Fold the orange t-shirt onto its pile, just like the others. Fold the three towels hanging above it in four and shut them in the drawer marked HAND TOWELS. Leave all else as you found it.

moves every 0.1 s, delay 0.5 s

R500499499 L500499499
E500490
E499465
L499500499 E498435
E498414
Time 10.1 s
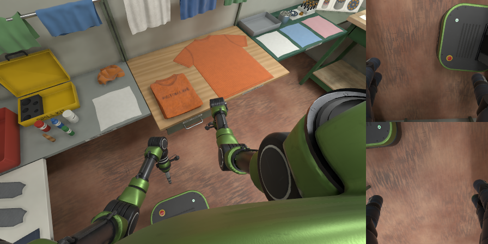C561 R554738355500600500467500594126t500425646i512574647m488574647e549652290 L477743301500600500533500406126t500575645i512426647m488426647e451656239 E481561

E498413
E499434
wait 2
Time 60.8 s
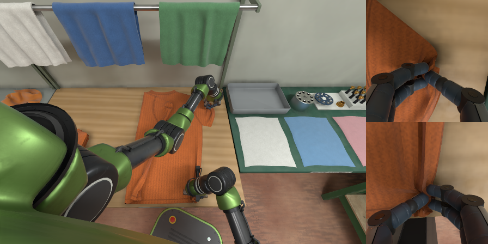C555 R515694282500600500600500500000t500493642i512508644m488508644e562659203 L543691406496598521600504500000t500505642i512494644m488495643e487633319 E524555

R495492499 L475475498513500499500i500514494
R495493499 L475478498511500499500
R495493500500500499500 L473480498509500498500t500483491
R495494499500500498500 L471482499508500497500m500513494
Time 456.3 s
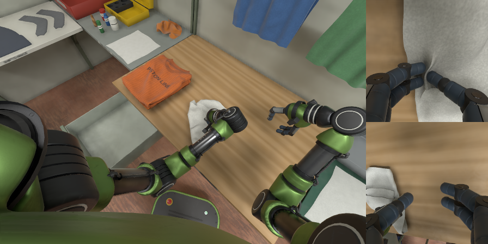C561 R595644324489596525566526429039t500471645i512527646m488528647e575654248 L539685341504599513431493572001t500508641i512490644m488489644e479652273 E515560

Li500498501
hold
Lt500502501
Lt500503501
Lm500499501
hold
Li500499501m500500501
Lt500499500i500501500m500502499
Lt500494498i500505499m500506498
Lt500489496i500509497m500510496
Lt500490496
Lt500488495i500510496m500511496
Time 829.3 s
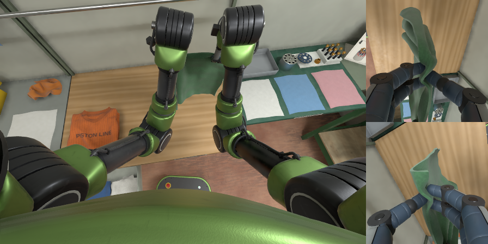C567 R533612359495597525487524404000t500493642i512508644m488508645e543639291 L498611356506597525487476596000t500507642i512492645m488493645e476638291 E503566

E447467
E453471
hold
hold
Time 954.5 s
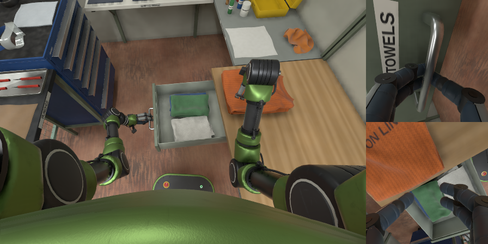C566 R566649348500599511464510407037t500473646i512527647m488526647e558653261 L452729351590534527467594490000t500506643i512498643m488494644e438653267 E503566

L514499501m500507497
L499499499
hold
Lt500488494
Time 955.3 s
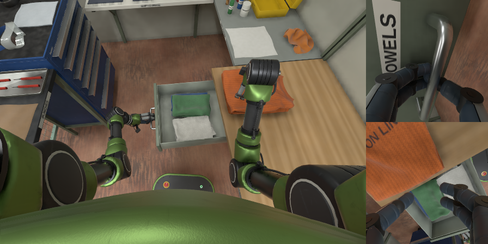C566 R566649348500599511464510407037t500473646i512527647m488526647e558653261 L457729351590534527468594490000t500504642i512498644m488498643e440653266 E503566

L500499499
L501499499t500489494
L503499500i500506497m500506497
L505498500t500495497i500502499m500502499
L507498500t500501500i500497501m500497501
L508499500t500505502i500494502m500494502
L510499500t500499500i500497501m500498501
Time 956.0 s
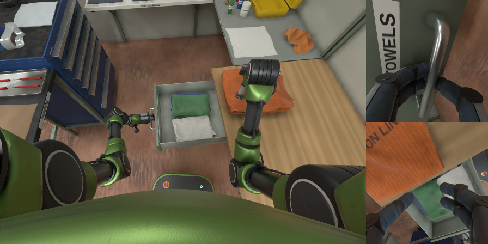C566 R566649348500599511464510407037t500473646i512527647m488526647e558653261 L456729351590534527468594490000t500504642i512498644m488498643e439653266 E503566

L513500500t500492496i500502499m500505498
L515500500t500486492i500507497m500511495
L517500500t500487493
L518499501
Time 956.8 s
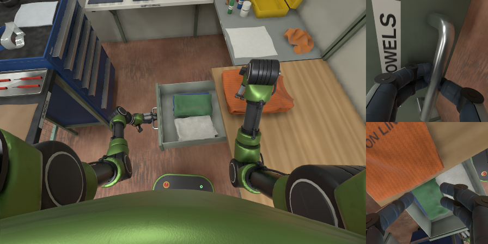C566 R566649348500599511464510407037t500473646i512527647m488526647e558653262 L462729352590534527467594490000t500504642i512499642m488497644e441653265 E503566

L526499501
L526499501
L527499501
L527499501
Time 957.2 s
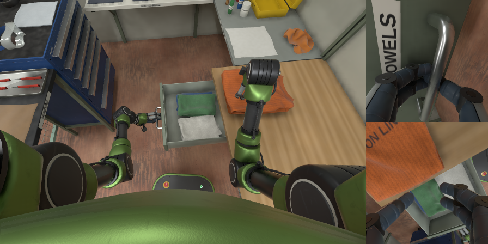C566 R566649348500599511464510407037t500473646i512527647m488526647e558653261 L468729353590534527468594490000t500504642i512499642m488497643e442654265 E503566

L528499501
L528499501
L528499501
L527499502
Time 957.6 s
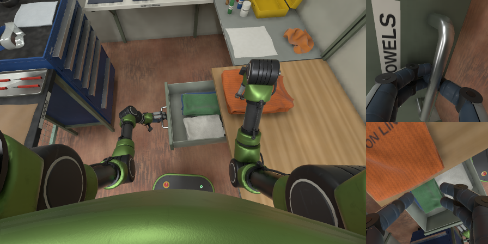C566 R566649348500599511464510407037t500473646i512527647m488526647e558653261 L476729353590534527468594490000t500504642i512499642m488497643e444654264 E503566

L527499501
L527499501
L527499501
L527499501
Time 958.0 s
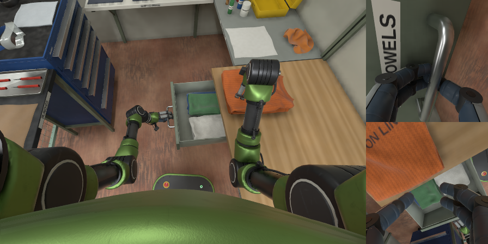C566 R566649348500599511464510407037t500473646i512527647m488526647e558653261 L485729354590534527468594490000t500503642i512499642m488497643e446654264 E503566

L527499501
L527499501
L527499501
L527499501
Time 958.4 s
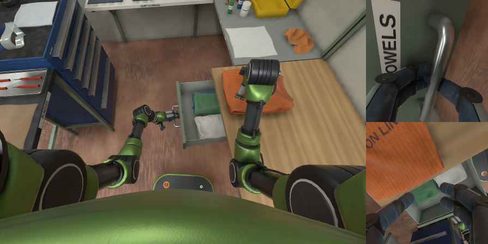C566 R566649348500599511464510407037t500473646i512527647m488526647e558653261 L494729355590534527468594490000t500503642i512499642m488497643e448654265 E503566

L528499501
L528499501i500506498
L527499501
L527500501
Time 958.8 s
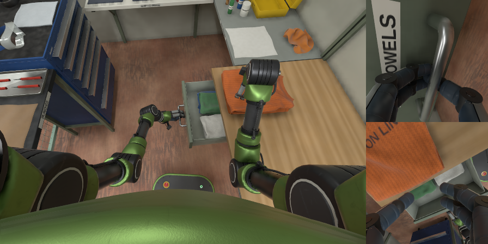C566 R566649348500599511464510407037t500473646i512527647m488526647e558653261 L502729356590534527468594490000t500503642i512499642m488497643e450653266 E503566

L527500501
L527499501
L527499501
L527499501
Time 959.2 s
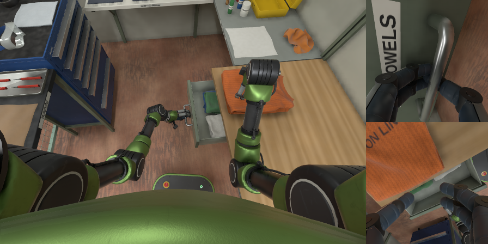C566 R566649348500599511464510407037t500473646i512527647m488526647e558653261 L512729357590534527468594490000t500504642i512499642m488497643e452653268 E503566

L526499501
L525499501
L523499501
L522499501
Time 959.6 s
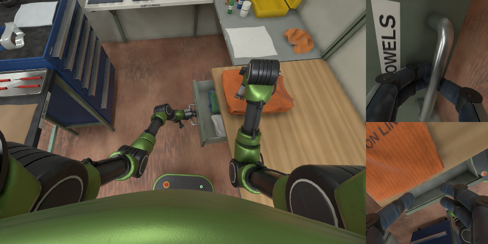C566 R566649348500599511464510407037t500473646i512527647m488526647e558653261 L521729358590534527468594490000t500503642i512500643m488497643e455652271 E503566

L520499500
L519499500
L517499500
L516499500
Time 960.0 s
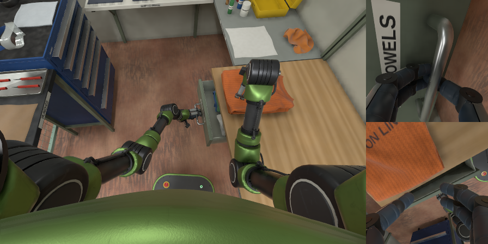C566 R566649348500599511464510407037t500473646i512527647m488526647e558653261 L529729359590534527468594490000t500503642i512500643m488497643e458650275 E503566

L514499500
L513499500
L511499500
L510499500
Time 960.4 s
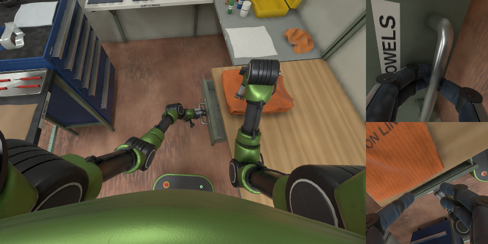C566 R566649348500599511464510407037t500473646i512527647m488526647e558653261 L536729360590534527468594490000t500503642i512500643m488497643e462649278 E503566

L508499499
L507499499
hold
L504499499
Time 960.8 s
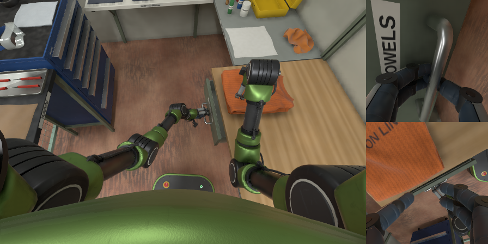C566 R566649348500599511464510407037t500473646i512527647m488526647e558653261 L540729360590534527468594490000t500503642i512500643m488497643e464647280 E503566

hold
hold
hold
hold
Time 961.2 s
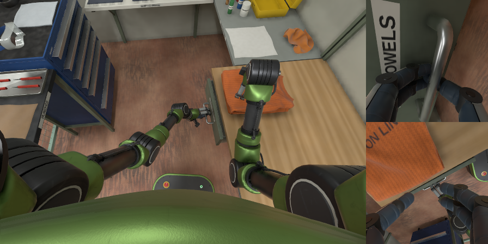C566 R566649348500599511464510407037t500473646i512527647m488526647e558653261 L542729360590534527468594490000t500503642i512500643m488497643e466646281 E503566

L503499499
L505499499
L507499499
L507499499
L507499499
L507499499
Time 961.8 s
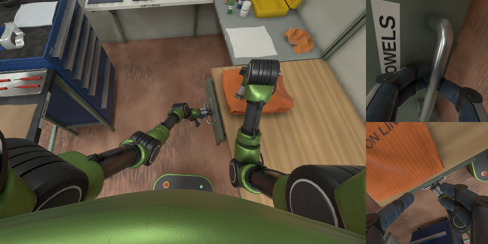C566 R566649348500599511464510407037t500473646i512527647m488526647e558653261 L543729360590534527468594490000t500503642i512500643m488497643e466646282 E503566

L507499499
L507499499
L507499499
L507499499
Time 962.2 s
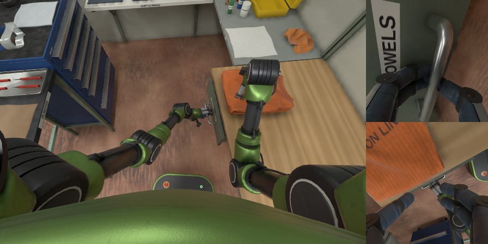C566 R566649348500599511464510407037t500473646i512527647m488526647e558653261 L545729361590534527468594490000t500503642i512500643m488497643e467645283 E503566

L507499499
L507499499
L507499499
L507499499
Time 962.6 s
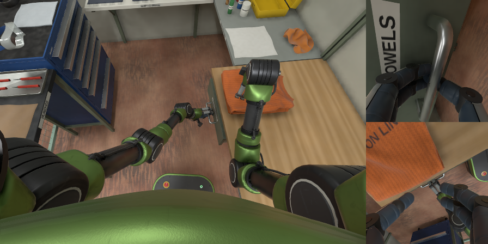C566 R566649348500599511464510407037t500473646i512527647m488526647e558653261 L547729361590534527468594490000t500503642i512500643m488497643e469645284 E503566

L507499499
L507499499
L507499499
L507499499
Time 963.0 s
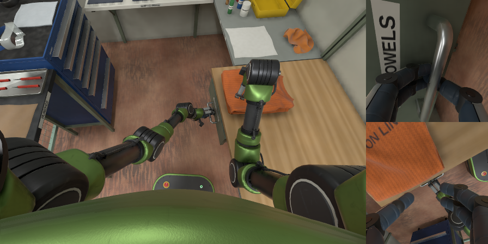C566 R566649348500599511464510407037t500473646i512527647m488526647e558653261 L549729361590534527468594490000t500503642i512500643m488497643e470643285 E503566

L507499499
L507499499
L507499499
L506499499
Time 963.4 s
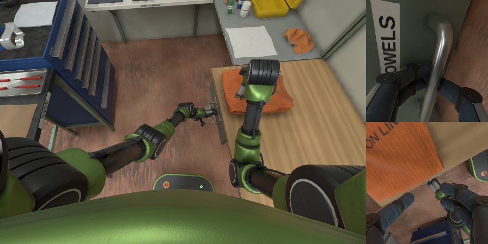C566 R566649348500599511464510407037t500473646i512527647m488526647e558653261 L551729361590534527468594490000t500503642i512500643m488497643e472642287 E503566

L507499499
L509499499
L500499499
hold
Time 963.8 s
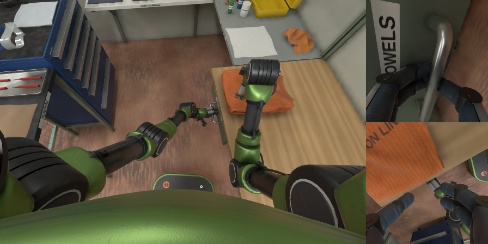C566 R566649348500599511464510407037t500473646i512527647m488526647e558653261 L553729361590534527468594490000t500503642i512500643m488497643e473641288 E503566

hold
hold
hold
hold
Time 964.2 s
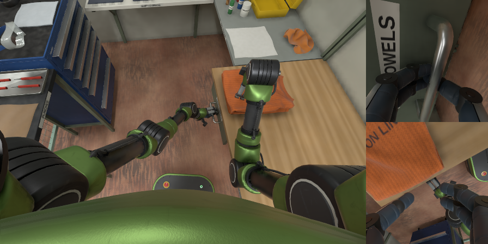C566 R566649348500599511464511407037t500473646i512527647m488526647e559653262 L554729362590534527468594489000t500503642i512500642m488497643e475640290 E503566

L499498498
L497497497t500493496i500502499m500504498
L496497497t500503501i500494502m500496501
Lt500510503i500489503m500491503
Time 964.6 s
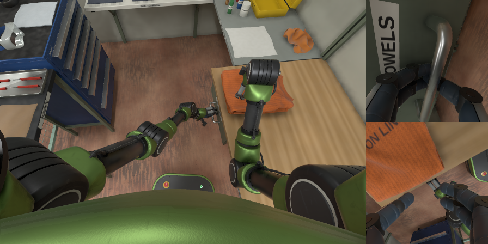C566 R565649348500599511464510407037t500473646i512527647m488526647e558653261 L553729362590534527467594490000t500503642i512500642m488497643e473640289 E503566

L497498498t500514503i500486503m500488503
L497498499t500511503i500490503m500492502
L498499499t500509501i500485503m500491501
L498499499t500504500m500495500
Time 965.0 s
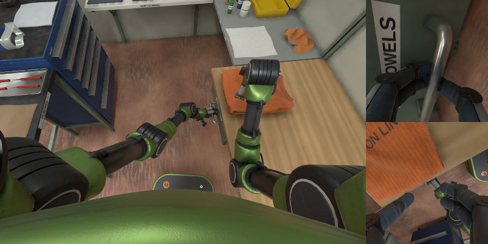C566 R565649348500599511464510407037t500473646i512527647m488526647e558653261 L552729361590534527467594490000t500503642i512499643m488497644e473641288 E503566

L498499498t500506500i500482502m500492500
Lt500503500i500484502m500496500
L499498498t500507500i500479501m500492500
L499498499i500481501
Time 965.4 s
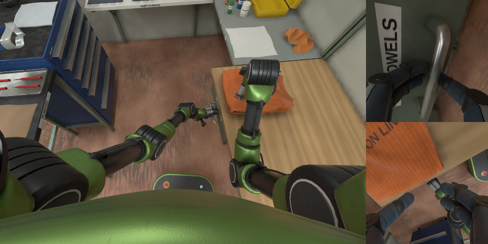C566 R566649348500599511464510407037t500473646i512527647m488526647e558653261 L551728361590534527467594490011t500516646i512490645m488487646e472642286 E503566

Li500483502
Li500486502
L500497499i500489502
L498496498
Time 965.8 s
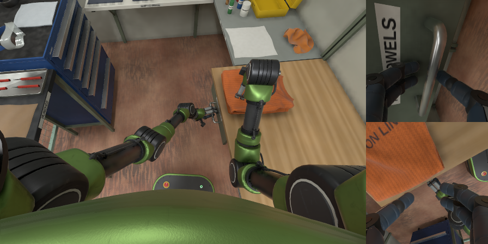C566 R565649348500599511464510407037t500473646i512527647m488526647e558653261 L550729360590534527467594489024t500522646i512481645m488480647e471643285 E503566

L493495497i500491503
L488495496i500494502
L482493494i500498502
L477492492i500508499
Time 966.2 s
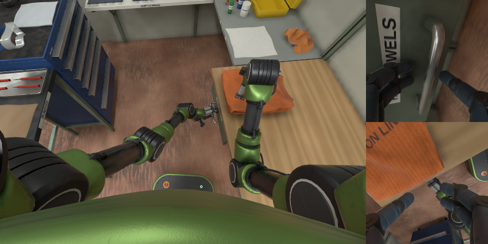C566 R566649348500599511464510407037t500473646i512527647m488526647e558653261 L550729360590534527467594490037t500527645i512471645m488474647e470644285 E503566

L473489491i500510499
L472487490i500510498
L471484488500500501500
L473482486500500502500
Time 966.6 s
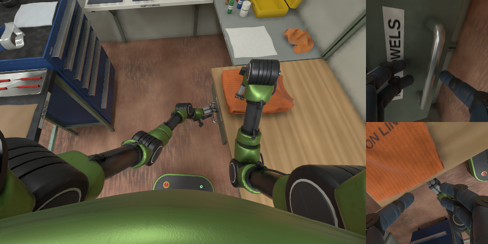C566 R565649348500599511464510407037t500473646i512527647m488526647e558653261 L547727360590534527467594490041t500527645i512463648m488474647e468646282 E503566

L475481485499500504500i500501500
L478480485498500506500t500502500i500498500m500498500
L479479485498500507500
L480479485498500508500t500504500i500496500m500496500
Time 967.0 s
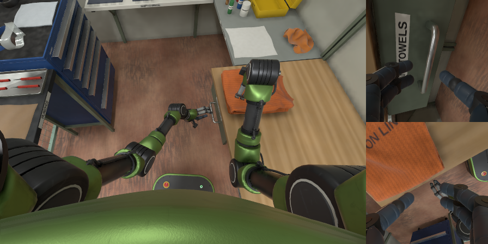C566 R566649348500599511464510407037t500473646i512527647m488526647e558653261 L538723357590535527467594490036t500527645i512472647m488474647e461650273 E503566

L480479486498500508500
L480478487498500508500t500504500i500496500m500496500
L480479487498500508500
L479479487498500507500t500504500i500496500m500496500
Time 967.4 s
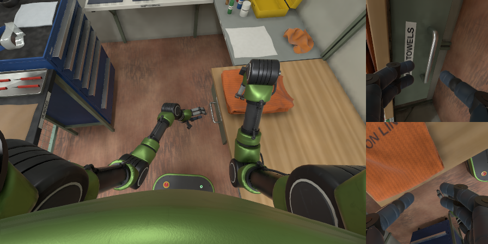C566 R566649348500599511464510407037t500473646i512527647m488526647e558653262 L529717352587540527462592488037t500528645i512473646m488473647e455654263 E503566

L479479488498500507500
L478479488498500507500t500504500i500496500m500496500
L479479488498500507500
L479479488497500507500t500504500i500496500m500496500
